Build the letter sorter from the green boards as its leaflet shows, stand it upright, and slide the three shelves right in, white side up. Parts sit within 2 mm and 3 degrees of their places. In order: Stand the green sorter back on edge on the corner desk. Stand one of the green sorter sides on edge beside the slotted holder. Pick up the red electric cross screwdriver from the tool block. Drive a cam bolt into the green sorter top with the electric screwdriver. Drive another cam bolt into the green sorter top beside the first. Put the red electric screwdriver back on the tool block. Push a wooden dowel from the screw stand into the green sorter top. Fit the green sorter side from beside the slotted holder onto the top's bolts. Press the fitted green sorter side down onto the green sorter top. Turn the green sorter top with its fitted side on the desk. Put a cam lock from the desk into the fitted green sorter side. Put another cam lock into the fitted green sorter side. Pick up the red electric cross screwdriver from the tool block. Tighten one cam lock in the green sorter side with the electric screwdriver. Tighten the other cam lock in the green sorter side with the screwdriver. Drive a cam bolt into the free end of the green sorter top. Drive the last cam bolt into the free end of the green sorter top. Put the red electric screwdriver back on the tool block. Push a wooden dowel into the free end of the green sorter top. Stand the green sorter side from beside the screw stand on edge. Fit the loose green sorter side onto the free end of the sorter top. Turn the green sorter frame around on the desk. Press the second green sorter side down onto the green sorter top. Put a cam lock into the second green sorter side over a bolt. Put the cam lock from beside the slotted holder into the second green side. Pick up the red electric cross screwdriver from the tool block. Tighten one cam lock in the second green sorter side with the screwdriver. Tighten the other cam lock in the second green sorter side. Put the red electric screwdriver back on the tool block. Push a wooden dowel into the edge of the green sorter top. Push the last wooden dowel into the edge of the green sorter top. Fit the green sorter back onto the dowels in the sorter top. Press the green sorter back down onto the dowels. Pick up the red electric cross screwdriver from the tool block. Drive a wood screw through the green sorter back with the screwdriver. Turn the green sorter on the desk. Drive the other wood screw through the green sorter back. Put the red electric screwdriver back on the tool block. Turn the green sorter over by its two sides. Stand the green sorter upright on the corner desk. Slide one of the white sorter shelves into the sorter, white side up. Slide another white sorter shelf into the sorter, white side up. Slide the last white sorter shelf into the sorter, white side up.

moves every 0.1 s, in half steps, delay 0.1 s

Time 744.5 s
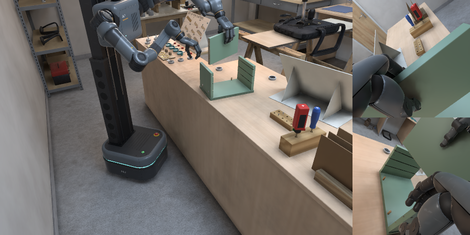C532 R517655669513599495593486465030t517524623i526570624m506570624r485571621e437636608 L562629653500600498443501582009t517466623i525440624m506441624r486442620e503566750

L500522510492508500500
L499532504496504501500
L497538503498504500500
L497538505500506500500
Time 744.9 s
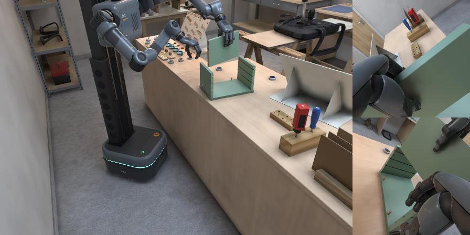C532 R517655669513599495593486465030t517524623i526570624m506570624r485571621e437636608 L562636654500600494446505584009t517466623i525440624m506441624r486442620e503570752

L496530509500508500500
L497520511500510500500
L496508507
L497500503500502500500
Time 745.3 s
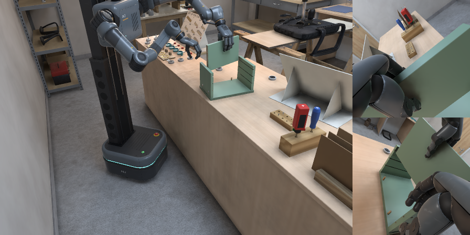C532 R517655669513599495593486465030t517524623i526570624m506570624r485571621e437636608 L562642656499600495451504587009t517466623i525440624m506441624r486442620e503573753

hold
hold
L498508507500510502500
L500522515501518504500
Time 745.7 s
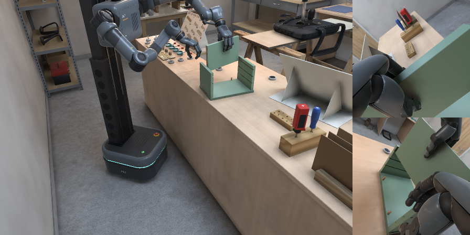C532 R517655669513599495593486465030t517524623i526570624m506570624r485571621e437636608 L561643657499600495454504589009t517466623i525440624m506441624r486443620e503574753

L500528518499522504500e502522501
L499528519499524504500e502520500
L497526519500522502500e502524501
L494524518500518500500e501526506
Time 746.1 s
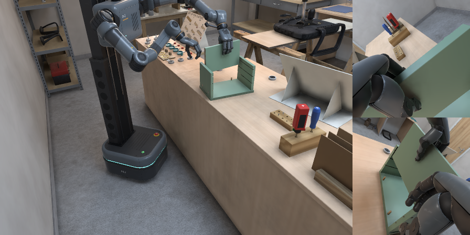C532 R517655669513599495593486465030t517524623i526570624m506570624r485571621e437636608 L562649660496600495468503595009t518466623i525440624m506441624r487443620e504577753

L492526518500516500500e500522506
L490528519500516502500t505457476m500513494r500506497
L493528514500512502500
L496532507500506500500
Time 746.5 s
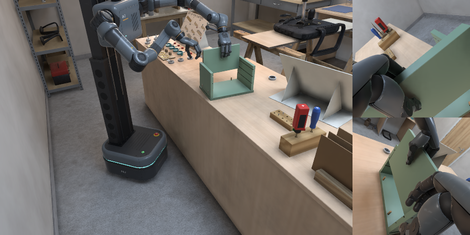C532 R517655669513599495593486465030t517524623i526570624m506570624r485571621e437637608 L561656664495600496479503598009t517467623i525440624m506441624r487443620e504583755

L497534505
L499534502
L498532500
L498526500
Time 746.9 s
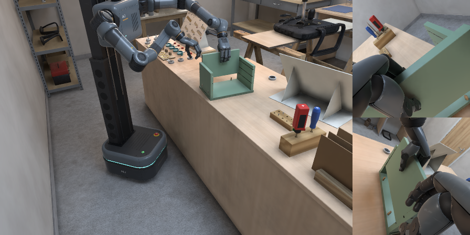C532 R517655669513599495593486465030t517524623i526570624m506570624r485571621e437636608 L560664665495600496481503598009t517467623i525440624m506441624r486442620e504588754

L498514500
hold
hold
hold
L500496500502500500500
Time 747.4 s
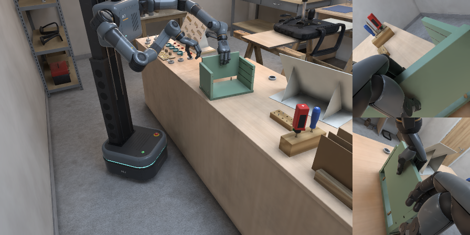C532 R517655669513599495593486465030t517524623i526570624m506570624r485571621e437636608 L560667665495600496481503598009t517467623i525440624m506441624r486442620e504590753

L500498500
L498500500502500500500
L498502500504500499500
L500504500
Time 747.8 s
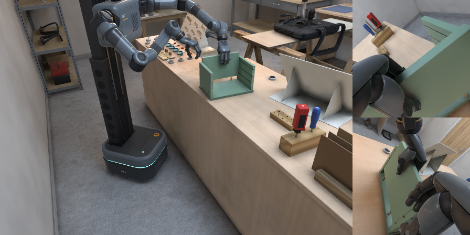C532 R517655669513599495593486465030t517524623i526570624m506570624r485571621e437636608 L560668665495600498481502598009t517467623i525440624m506441624r486442620e504590753

L500504500
L500506500
L500506500e501498496
L500508500e501500496
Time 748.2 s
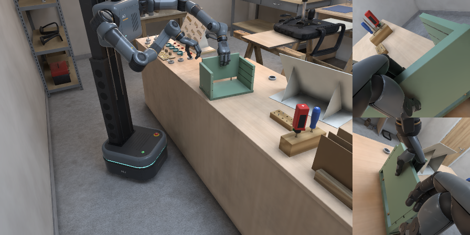C532 R517655669513599495593486465030t517524623i526570624m506570624r485571621e437636608 L560669665496600498481501598009t517467623i525440624m506441624r486442620e504590752

L500506500e501500496
L499508502
L499510502
L499514502
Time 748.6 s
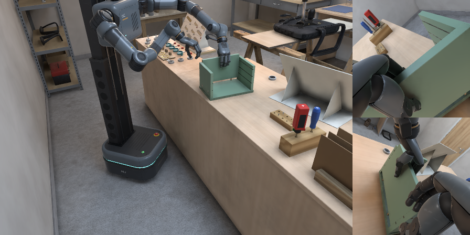C532 R517655669514599495593486465030t517524623i526570624m506570624r485571621e437636608 L560671665496600498481501598009t517466623i525440624m506441624r486442620e505590751

L500518500500500502500
L502498500500500500500
L500496502
L500498500500500500500
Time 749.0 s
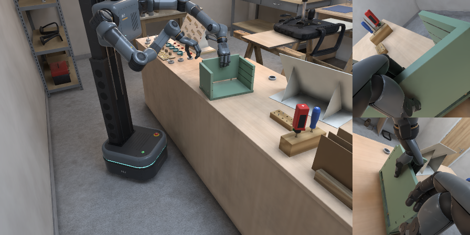C532 R517655669514599495593486465030t517524623i526570624m506570624r485571621e437636608 L560671665496600498481501598009t517467623i525440624m506441624r486442620e505591751

hold
hold
hold
hold
hold
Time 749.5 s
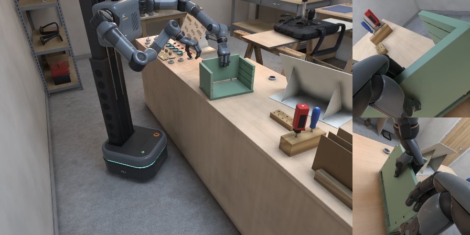C532 R517655669513599495593486465030t517524623i526570624m506570624r485571621e437636608 L560671665496600498481501598009t517467623i525440624m506441624r486442620e505591751

L498504500500500502500
L498510500
L498516500
L499522502
L499526502
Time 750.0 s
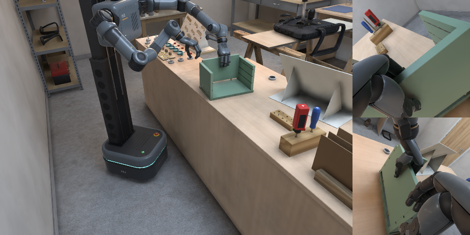C532 R517655669514599495593486465030t517524623i526570624m506570624r485571621e437636608 L560671665495600498480501598009t517467623i525441624m506441624r486442620e505591751

L499530502
L499532502
L499534502t507455473i498527487r500504499
hold
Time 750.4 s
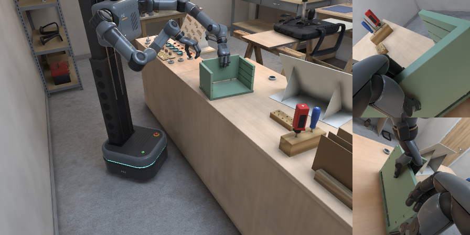C532 R516654670514599495593485465030t517524623i526570624m506570624r485571621e437636608 L560672665496600497480502598009t517467623i525441624m506441624r486443620e505592751

hold
R514502497500496500500 L499528502t504467484i498520492m500509496r500503499
R519498493500492500500 L499524502t501490497i500506498m500503499r500501500
R527496491500490502500 L499518502t500501500i500499500m500499500r500499500
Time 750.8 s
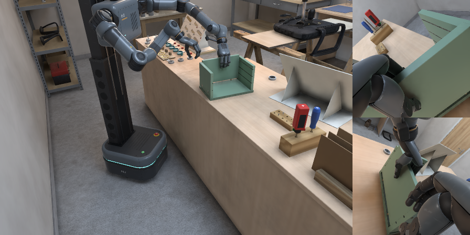C532 R517654669514599495593485467030t517524623i526570624m506570624r485571621e437635608 L560672665496600497480502598010t517467623i525440624m506441624r486442620e505592751

R531494490500488502500 L497512503t500501500
R536490489500484500500 Lt500501500i500498500m500498500r500498500
R540488488500480500500 L499500502t500502500i500498500m500498500r500497500
R542486487500476500500 L499480502t500506500i501494500m500494500r499494500
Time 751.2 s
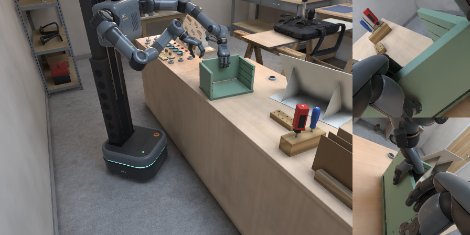C532 R523653667513599496596486475030t517524623i526570624m506570624r485571621e438633606 L560673665495600498481501598014t517469623i525438625m506439624r486441620e505592751

R548484486502474500500 L498458500t500508500i501490500m500490500r499491500
R549484484502474500500 L500434500i501492500
R549484484500474500500e512470483 L504422499t500503500i500498500m500496500e499456513
R544486485500476498500e513470486 L522422499497492497500r500498501
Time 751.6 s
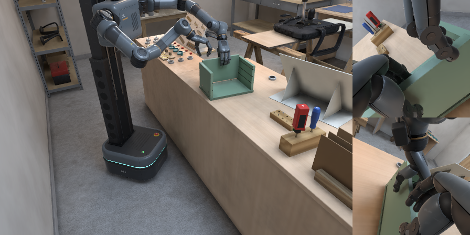C532 R535649664513599500599487497030t517524623i526570624m506570624r485571621e442626602 L560663665495600498481501598031t517477623i526428625m506429624r485431620e504585754

R538488486501480498500 L543432500495480495500m500501500
R531492490502484500500 L566450502490470492500
R523494492500488500500 L579470501487464491500
R519494495500490500500 L566482502490470492500
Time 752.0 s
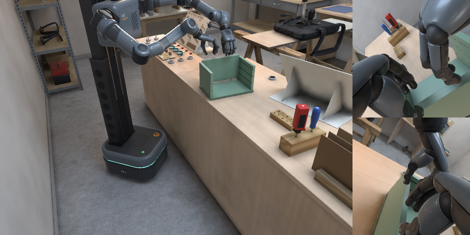C532 R542647662513599502599487510030t517524623i526570624m506570624r485571621e444623601 L569650665500600494468506594031t517477623i526430625m506430624r485430621e504581754

R514496497500494500500 L543490500494480493500
L523496500497490497500
hold
hold
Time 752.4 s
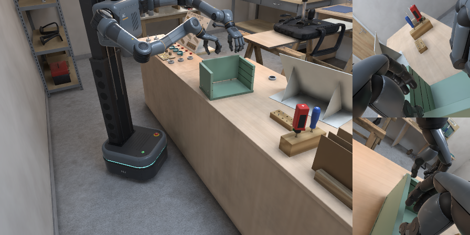C532 R545646661513599502598487515030t517524623i526570624m506570624r485571621e445621601 L580647666505599489453512587031t517477623i526430625m506430624r485430621e505581752

hold
hold
hold
R500500498 L500500498
L501502498
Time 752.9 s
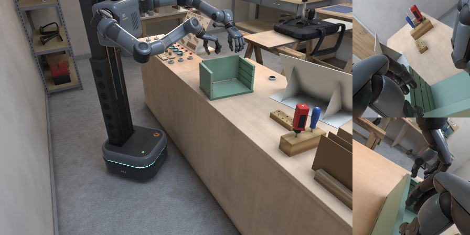C532 R545646661513599502598487515030t517524623i526570624m506570624r485571621e445621601 L580647666505599489453512587031t517477623i526430625m506430624r485430621e505581752

hold
hold
hold
R501512498 L500510502500498498500
R500524494500498498500 L500522502497498497500
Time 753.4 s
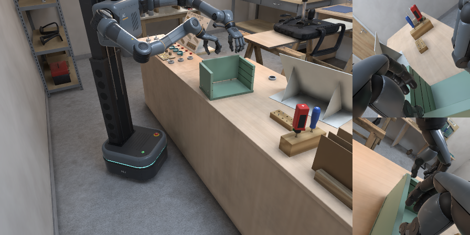C532 R545646661513599502598487515030t517524623i526570624m506570624r485571621e445622601 L580648665505599489453513587031t517477623i526430625m506430624r485430621e505582752

R500528494 L500526502
R500524498 L500522500
R500520500 L500518500
R500516500 L500516500
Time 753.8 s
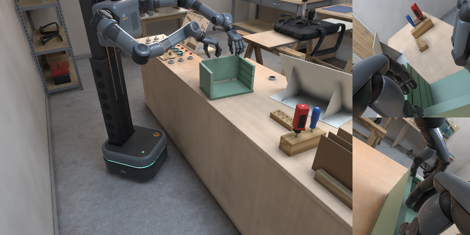C532 R546652660514599502598486515030t517524623i526570624m506570624r485571621e443623601 L581653665507599487452514587031t517477623i526430625m506430624r485430621e505584752

R498512500 L500512500e502498493
R500518500 L500518500e502498493
R502518500 Lt500500501e500504498
Rt501497501 L502518500
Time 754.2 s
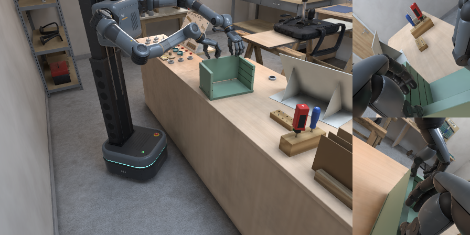C532 R545653660515599502598485516028t516525623i526570624m506570624r485571621e443624601 L580654666507599487452515587030t517476623i526430625m506430624r485430621e505584751

hold
L502520500500500500500
Rt502496501
Rt502495501
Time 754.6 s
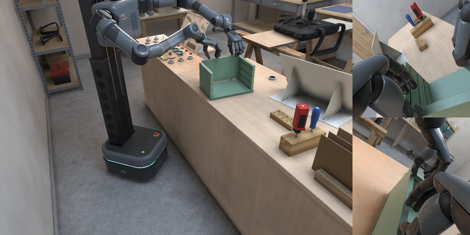C532 R545653660514599502598486516028t516526623i526570624m506570624r485571621e443624601 L580654666508599488452515587029t516476624i526430625m506430624r485430621e505584751

R504518499 L504520499
R504524499t502494501 L504526499
R504530499 L504532499t501501500
R504534499 L502536501
R504536499t503493502 L504540499
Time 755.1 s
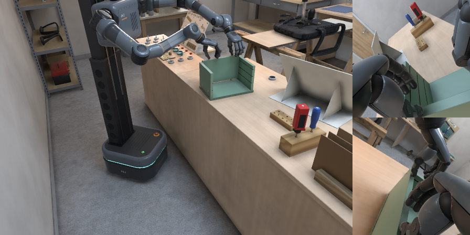C532 R545654660515599502598485516028t516526623i526570624m506570624r485571621e443625602 L580654666508599488452515587029t516476623i526430625m506430624r485430621e505585751

R504540499 L504542499t501502501
R504542499t503492502 L504544499
R506544499t503491502 L504546499t501502501
R506546500t503490502 L506548499
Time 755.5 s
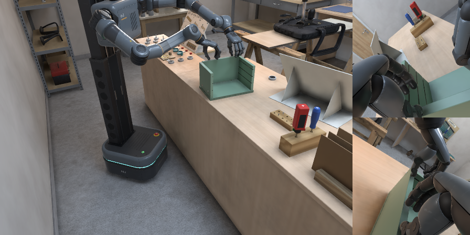C532 R545655660515599502598485516027t516527623i526570624m506570624r485571621e443625602 L580655666508599488452515587029t516475623i526430625m506430624r485430621e505585750

R506546500t503489502 L506550499t502503501
R508548500t504488502 L506552499t502504502
R508550498t504487502 L506554499
R508550498t505486502 L506554499
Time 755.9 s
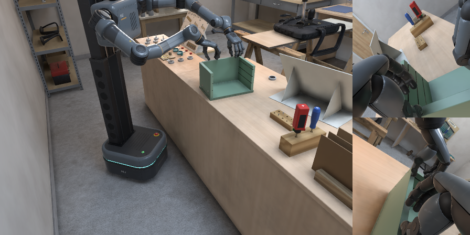C532 R545655660515599502598485516027t516527623i526570624m506570624r485571621e443625602 L580656666508599488452515587029t516475623i526430625m506430624r485430621e505586750

Rt505485503
Lt503505501
Rt505484503
Rt505483502
Rt506482502 Lt503505502
R508552500 L506556499
R506554500t506481502 L506558499t503505502
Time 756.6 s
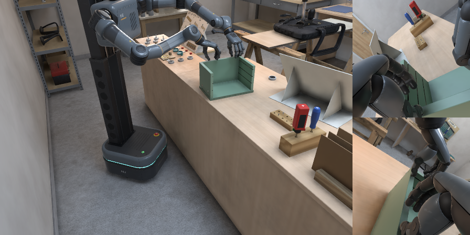C532 R545656660515599502598485516028t516526623i526570624m506570624r485571621e443626602 L580656666508599488452514587029t516476624i526430625m506430624r485430621e505586749

R506556499 L504560499
R506556499t506481502 L504562499t503505501
R508556498501502504500t505480502
Lt503506501
Rt505479502 L506560499
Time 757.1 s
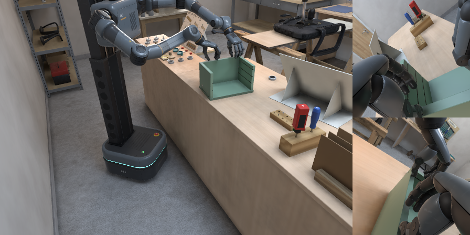C532 R545656660515599502598485516028t517526623i526570624m506570624r485571621e443626602 L580657666509599488452514587029t517476623i526430625m506430624r485430621e505587749

Lt504507502
hold
R506558499t505479502 L504562499
Rt505478502 L504564499t503507502
R506560499 L504566499
R508560498 L504566499t503508502
R508562498 L504568499
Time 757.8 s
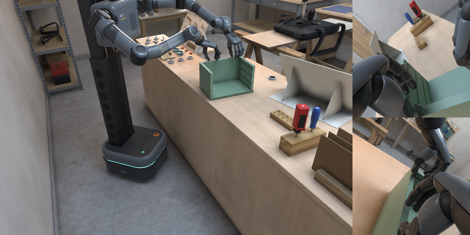C532 R545656660515599502598485516028t517526623i526570624m506570624r485571621e443626603 L580657666509599488452515587029t517475623i526430625m506430624r485430621e505587749

Rt505477502 Lt503509502
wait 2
Lt503510501
Rt505477502
hold
R505564497t504476502 L504570499
hold
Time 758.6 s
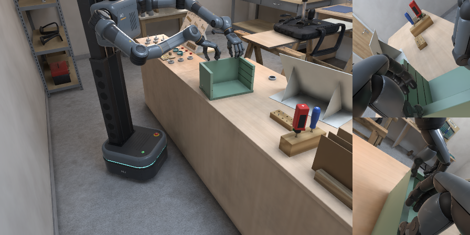C532 R545656660515599502598485516028t517526623i526570624m506570624r485571621e443626603 L580657666509599488452515587029t517476623i526430625m506430624r485430621e505587749

L504568499t502510503
hold
Rt504475501
R508564498 Lt503515502i500496500m500496500r500496500
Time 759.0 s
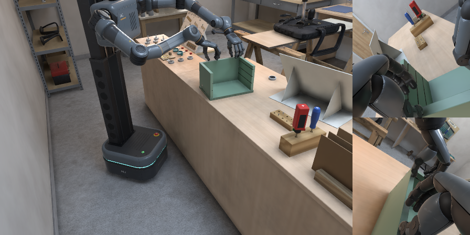C532 R545656660515599502598485516028t517526624i526570624m506570624r485571621e443626602 L580657666509599488452515587029t517476623i526430625m506430624r485430621e505587749

R507556496 L504560501t503522501i501490500m500490500r499490500
R507546496t504474500 L503552503t503528499i501487500m500487500r499487500
R507536494 L503542503t503530499
R503524495 L500532506t504530498
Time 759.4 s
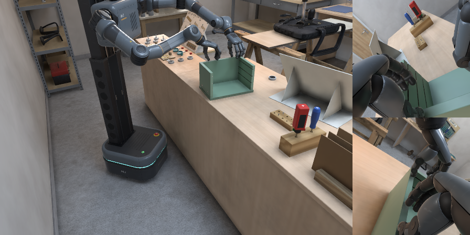C532 R545656660514599503598486516031t520523624i526570624m506570624r485571621e443626602 L581657665508599488453514587046t517482624i527419625m506419624r484419621e505587749

R500506494t499478500 L498518509t504527498
R498486490t497482500 L498502509t502523497
R487464474500506498500t496492500 L504452499498498499500t498492500
R472448453500510498500t496512500 L496434499500494500500t497483502e497458511
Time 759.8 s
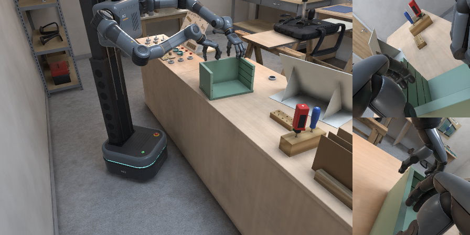C532 R545652658513599502598487514052t519502624i526570624m506570624r485571621e442625600 L581655666507599488452514587075t520508622i527417625m506416624r484416621e505585752

R453458427500514498500t497519500 L496418499500486500500t497483501e495444512
R444472407500518500500t499518499 L497410497500478502500e492440510
R444480401500520502500e437498439 L500408498501474504500t499496500e490442509
R444482401500520502500e434494442 L502408500501472506500e489448505
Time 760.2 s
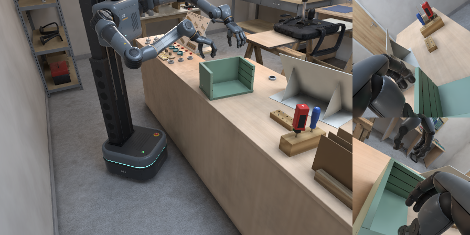C532 R535645642514599501599486503033t517520624i526570624m506570624r485571621e434625591 L580638666507599489441513580058t517491623i527417625m506416624r484416621e503575754

R442482401500520502500t500502500e431494447 L500406500503472505500e490452500
R441482403500520502500e431492453 L495406497503472503500e491454496
R440480402499520502500 L490406486503468503500e489454488
R442480399498520500500 L481412474503464505500e490456478
